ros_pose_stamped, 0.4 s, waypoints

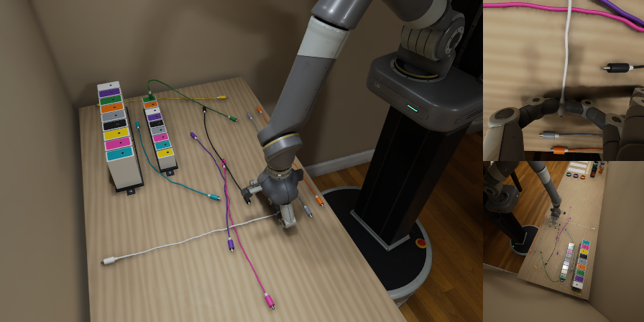R 536 49 3, -6 1 -100, -18 -98 0, 9, tips 0 -19 157, 30 123 158, 0 13 160, -30 124 157. Base. Camera 929 532 813, -35 -62 -70, -87 50 0
pose: {position: {x: 0.5356, y: 0.0491, z: 0.0030}, orientation: {x: -0.995, y: 0.090, z: 0.032, w: 0.003}}
gripper: {position: 0.0087}
thumb: {thumb_x: 0.0000, thumb_y: -0.0193, thumb_z: 0.1573}
index: {index_x: 0.0303, index_y: 0.1232, index_z: 0.1584}
middle: {middle_x: 0.0000, middle_y: 0.0127, middle_z: 0.1596}
ring: {ring_x: -0.0303, ring_y: 0.1245, ring_z: 0.1572}
base: {forward: 0.0000, left: 0.0000, turn_left: 0.000}

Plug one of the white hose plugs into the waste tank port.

pose: {position: {x: 0.5350, y: 0.0487, z: 0.0264}, orientation: {x: -0.996, y: 0.089, z: 0.026, w: 0.005}}
gripper: {position: 0.0000}
thumb: {thumb_x: 0.0000, thumb_y: 0.0025, thumb_z: 0.1435}
index: {index_x: 0.0303, index_y: 0.1126, index_z: 0.1668}
middle: {middle_x: 0.0000, middle_y: -0.0205, middle_z: 0.1345}
ring: {ring_x: -0.0303, ring_y: 0.1123, ring_z: 0.1667}
base: {forward: 0.0001, left: 0.0000, turn_left: 0.000}
